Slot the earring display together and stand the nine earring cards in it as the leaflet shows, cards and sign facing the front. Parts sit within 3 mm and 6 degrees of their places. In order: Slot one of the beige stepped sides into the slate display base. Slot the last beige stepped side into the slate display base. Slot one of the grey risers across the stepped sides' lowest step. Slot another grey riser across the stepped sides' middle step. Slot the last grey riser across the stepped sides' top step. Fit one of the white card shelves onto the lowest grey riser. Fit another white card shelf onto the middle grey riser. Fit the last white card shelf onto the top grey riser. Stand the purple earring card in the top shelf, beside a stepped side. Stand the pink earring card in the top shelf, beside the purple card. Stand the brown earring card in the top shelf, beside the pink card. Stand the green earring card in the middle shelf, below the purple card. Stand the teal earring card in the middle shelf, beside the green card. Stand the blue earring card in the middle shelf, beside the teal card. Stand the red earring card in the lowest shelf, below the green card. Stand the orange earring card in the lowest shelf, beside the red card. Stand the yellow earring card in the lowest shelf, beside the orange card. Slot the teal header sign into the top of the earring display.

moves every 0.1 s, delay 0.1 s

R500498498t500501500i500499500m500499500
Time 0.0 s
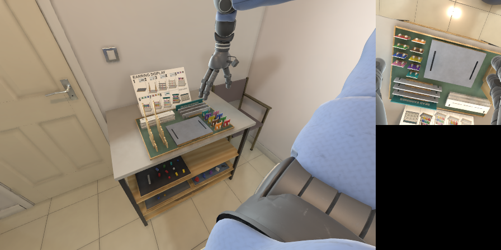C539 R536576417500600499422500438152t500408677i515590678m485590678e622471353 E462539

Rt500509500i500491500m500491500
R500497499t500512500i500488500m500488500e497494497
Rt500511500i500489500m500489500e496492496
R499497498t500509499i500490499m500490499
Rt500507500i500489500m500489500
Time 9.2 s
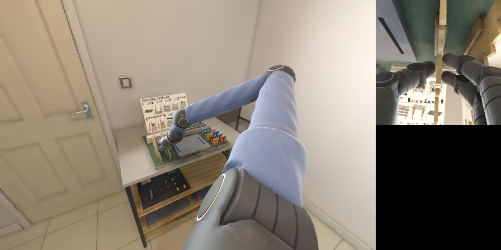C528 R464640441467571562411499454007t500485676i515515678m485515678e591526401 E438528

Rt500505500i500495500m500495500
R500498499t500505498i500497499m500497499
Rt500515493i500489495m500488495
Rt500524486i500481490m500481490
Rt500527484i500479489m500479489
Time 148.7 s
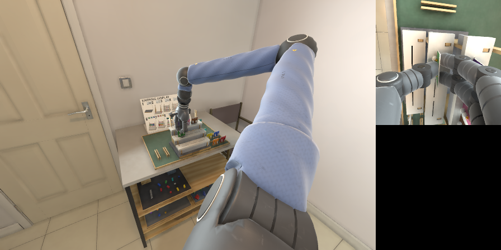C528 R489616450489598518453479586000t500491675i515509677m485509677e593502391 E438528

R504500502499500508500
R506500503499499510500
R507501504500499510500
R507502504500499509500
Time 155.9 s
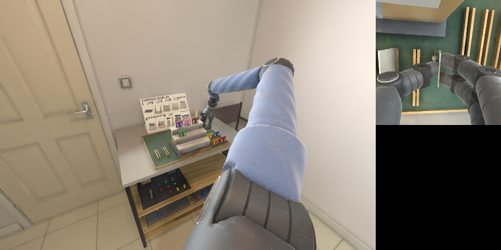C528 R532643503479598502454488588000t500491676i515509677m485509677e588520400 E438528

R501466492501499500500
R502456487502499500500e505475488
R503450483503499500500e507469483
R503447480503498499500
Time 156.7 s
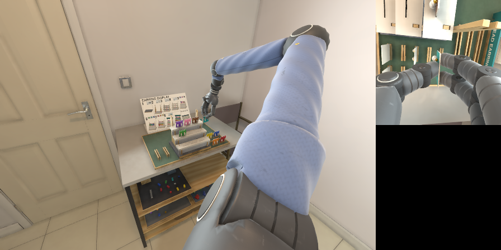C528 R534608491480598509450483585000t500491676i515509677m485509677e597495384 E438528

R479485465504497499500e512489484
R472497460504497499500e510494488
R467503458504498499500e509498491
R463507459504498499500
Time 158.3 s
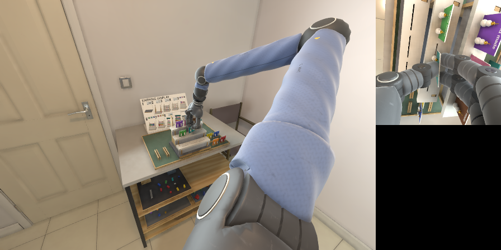C528 R506614460483596521442473577000t500491675i515509677m485509677e603493379 E438528

R499500498499499499500
R498499497498499498500t500525486i500479489
R496499497496500497500
R495499496496501497500
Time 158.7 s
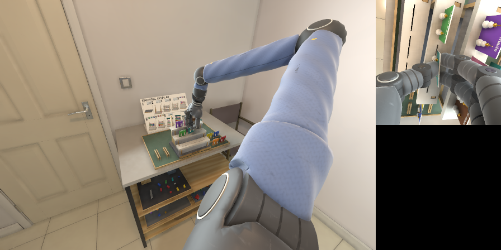C528 R505615460484597519441475577000t500491675i515509677m485509677e601493380 E438528

R495499496496503497500
R496498494497505498500
R496499494498507499500
R496500495501508501500
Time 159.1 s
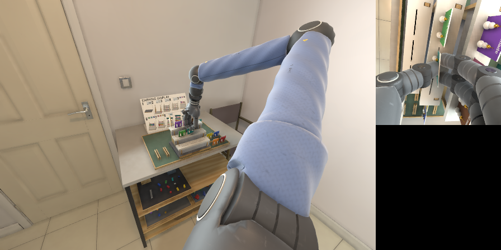C528 R504615458489598514444482581000t500491676i515509677m485509677e597494384 E438528

R497500496504508502500
hold
hold
R499499499
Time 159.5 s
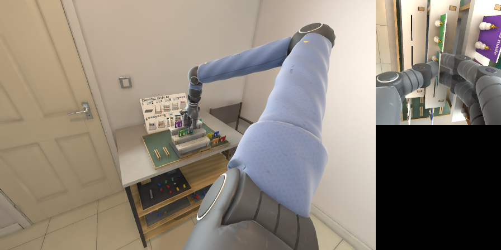C528 R502615457489598519453478585000t500491676i515509677m485509677e598495384 E438528

hold
R500499499500500501500
R502499500499500504500
R504500502499500508500
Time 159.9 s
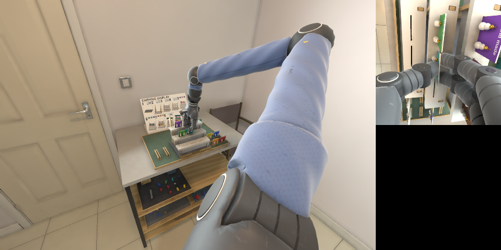C528 R502616457489598518453479585000t500491676i515509677m485509677e598495384 E438528

R506501504499500510500e519506489
R507501504500499510500
R507502504500499508500
R506502504500499506500
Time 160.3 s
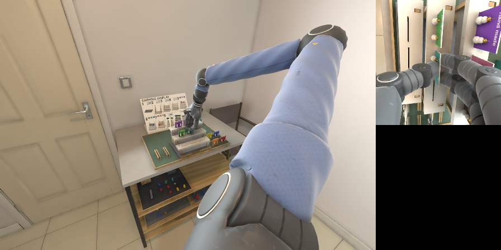C528 R504617459477596517455474586000t500491676i515509677m485509677e605497379 E438528

R504501502501499504500
hold
R500499499
hold
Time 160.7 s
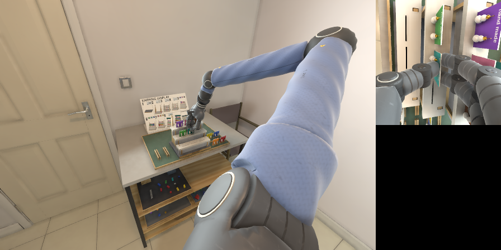C528 R505618460471594517456472585000t500492675i515509677m485509677e609498377 E438528

R500498499500500500500t500518491i500483492m500484493
R500498499t500506497i500494498m500495498
Rt500499500i500501500m500501500
Rt500498500i500502500m500502500
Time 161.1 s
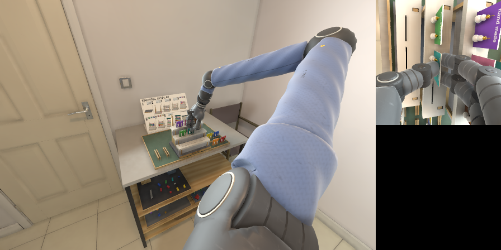C528 R505618460471594516456472585000t500491676i515510678m485509677e609498377 E438528

Rt500497500i500503500m500503500
Rt500497500i500503500m500503500
hold
Rt500497500
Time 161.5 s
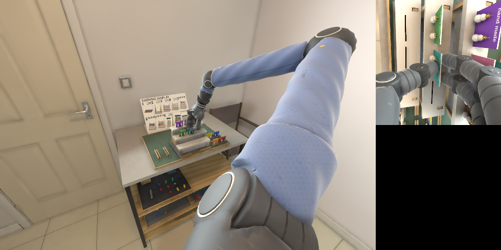C528 R505618460471594516456472585003t500488676i515513678m485512678e609498377 E438528

Rm500502500
Rt500497501
hold
Ri500501500
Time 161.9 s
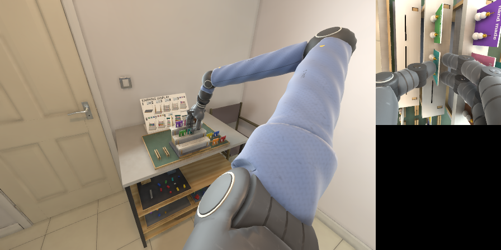C528 R505618460471594516456472585007t500485676i515514678m485514678e609498377 E438528

hold
hold
R503490497
R507481496
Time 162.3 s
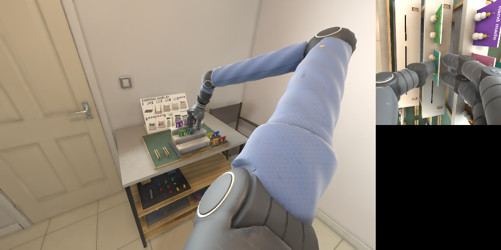C528 R505618460471594516456472585009t500484677i515515678m485515678e609498377 E438528

R514481498499500500500
R521487503498500499500
R533495511497500498500
R544500517497500498500
